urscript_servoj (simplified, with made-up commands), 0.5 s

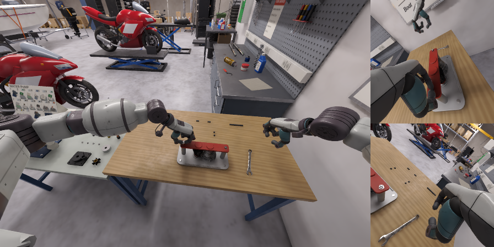R joints 74 81 -70 123 60 -52 34, 593 -364 179, 0 -1 -100, 96 27 0, 13, tips 24 34 133, 26 82 136, 8 54 93. L joints 82 52 -83 116 78 -50 -10, 571 70 115, 0 1 -100, -31 95 1, 0, tips 25 -43 133, 28 -70 136, 9 -54 80. Torso joints 531. Base. Camera 156 10 671, 71 9 -70, 12 -99 0
right: servoj([1.2949, 1.4076, -1.2217, 2.1393, 1.0467, -0.9016, 0.5957])
right: rq_move(227)
right: set_thumb([0.024, 0.034, 0.133])
right: set_index([0.026, 0.082, 0.136])
right: set_middle([0.008, 0.054, 0.093])
left: servoj([1.4272, 0.9043, -1.4464, 2.0302, 1.3571, -0.8759, -0.1709])
left: rq_move(255)
left: set_thumb([0.025, -0.043, 0.133])
left: set_index([0.028, -0.070, 0.136])
left: set_middle([0.009, -0.054, 0.080])
set_torso([0.531])
set_base([0.000, 0.000, 0.0000])

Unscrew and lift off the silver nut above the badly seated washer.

right: servoj([1.2954, 1.4072, -1.2214, 2.1379, 1.0476, -0.9021, 0.5943])
right: rq_move(226)
right: set_index([0.026, 0.082, 0.135])
left: servoj([1.2688, 0.8796, -1.3362, 2.2129, 0.6616, -1.1743, 0.9033])
left: set_thumb([0.025, -0.051, 0.129])
left: set_index([0.029, -0.062, 0.132])
left: set_middle([0.009, -0.055, 0.079])
set_base([0.000, 0.000, 0.0001])
